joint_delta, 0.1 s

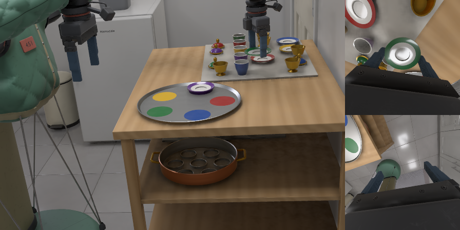R joints 106 82 -82 130 -73 107 -129, 512 -431 243, 0 0 -100, 0 -100 0, 110. L joints 109 31 -115 84 108 -78 72, 897 152 99, 0 1 -100, 41 -91 0, 88. Torso joints 577. Base. Camera 973 -1500 594, -22 89 -40, 98 19 -9

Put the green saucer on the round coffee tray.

R501499500499501501500500 L510491503546502505550491 T499 B500500500
